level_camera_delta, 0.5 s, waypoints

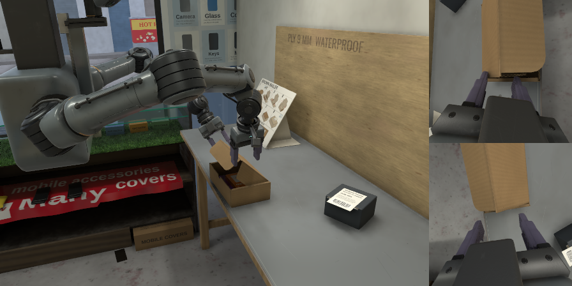R 87 449 973, -3 96 28, 93 -8 35, 70. L 24 512 1211, 50 78 -37, -86 50 -10, 48. Base. Camera 637, -1 37 93, 100 3 0

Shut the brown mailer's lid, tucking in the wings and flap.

R463498606470507504500 L499500500500500500499 B500500500
